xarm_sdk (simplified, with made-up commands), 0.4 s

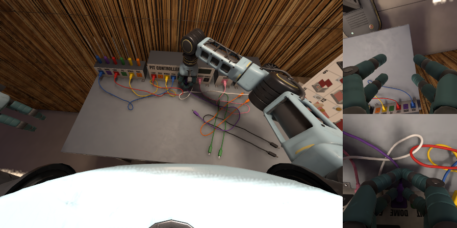R 543 -77 42, -1 0 -100, 4 100 0, 0, tips 19 -1 130, 19 7 131, -19 10 130, -19 -10 130. L 262 417 213, 1 0 -100, 30 95 0, 41, tips 18 28 131, 19 -28 131, -19 -28 131, -19 28 131. Base. Head 0 63. Camera 113 2 543, 45 0 -89, 0 -100 0
right.set_servo_cartesian([542.8, -76.7, 41.8, -179.9, -0.5, 177.6])
right.set_gripper_position(0)
right.move_thumb(18.7, -0.9, 129.9)
right.move_index(18.6, 7.4, 131.5)
right.move_middle(-18.6, 10.4, 129.9)
right.move_ring(-18.6, -10.3, 129.9)
left.set_servo_cartesian([262.5, 416.8, 213.4, 179.9, 0.3, 162.3])
left.set_gripper_position(309)
left.move_thumb(18.4, 28.4, 130.8)
left.move_index(18.6, -28.3, 131.0)
left.move_middle(-18.6, -28.2, 131.1)
left.move_ring(-18.6, 28.3, 131.0)
base.move(0.0, 0.0, 0.0)
head.move(-0.1, 63.1)

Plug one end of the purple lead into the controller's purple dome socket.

right.set_servo_cartesian([552.7, -77.7, 42.2, -179.9, -0.2, 177.6])
right.move_thumb(18.5, 34.9, 97.6)
right.move_index(18.6, -40.9, 76.8)
right.move_middle(-18.6, -36.2, 81.7)
right.move_ring(-18.6, 36.1, 82.3)
left.set_servo_cartesian([262.3, 416.9, 213.4, 179.9, 0.2, 162.4])
left.set_gripper_position(312)
left.move_thumb(18.4, 28.8, 131.5)
left.move_index(18.6, -29.2, 131.1)
left.move_middle(-18.6, -28.1, 131.2)
left.move_ring(-18.6, 28.7, 130.9)
base.move(-0.2, 0.0, 0.0)
